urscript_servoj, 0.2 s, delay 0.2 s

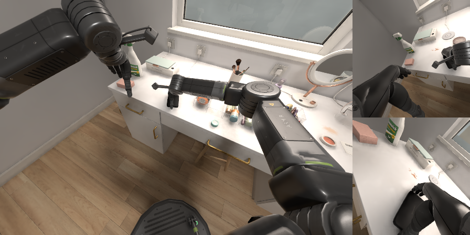R joints 94 30 -98 73 50 -58 73, 696 -183 11, 6 2 -100, 97 -23 5, 96, tips 15 -19 119, 21 106 123, 4 107 123, -13 107 120, -29 105 102. L joints 107 19 -73 94 62 -98 69, 558 19 250, 0 0 -100, -100 0 0, 96, tips 15 12 123, 21 -106 124, 4 -106 125, -13 -107 122, -28 -104 102. Torso joints 180. Camera 158 -26 507, 60 -22 -76, -29 -96 5
servoj([1.6327, 0.5170, -1.7156, 1.2744, 0.8717, -1.0161, 1.2731]) # right
rq_move(0) # right
set_thumb([0.015, -0.019, 0.119]) # right
set_index([0.021, 0.106, 0.123]) # right
set_middle([0.004, 0.107, 0.123]) # right
set_ring([-0.013, 0.107, 0.120]) # right
set_little([-0.029, 0.105, 0.102]) # right
servoj([1.8645, 0.3233, -1.2702, 1.6406, 1.0845, -1.7113, 1.2082]) # left
rq_move(0) # left
set_thumb([0.015, 0.012, 0.123]) # left
set_index([0.021, -0.106, 0.124]) # left
set_middle([0.004, -0.106, 0.125]) # left
set_ring([-0.013, -0.107, 0.122]) # left
set_little([-0.028, -0.104, 0.102]) # left
set_torso([0.180])

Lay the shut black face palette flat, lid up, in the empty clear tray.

servoj([1.6324, 0.5173, -1.7158, 1.2750, 0.8701, -1.0154, 1.2739]) # right
rq_move(17) # right
set_index([0.021, 0.095, 0.126]) # right
set_middle([0.004, 0.095, 0.125]) # right
set_ring([-0.012, 0.095, 0.123]) # right
set_little([-0.029, 0.097, 0.106]) # right
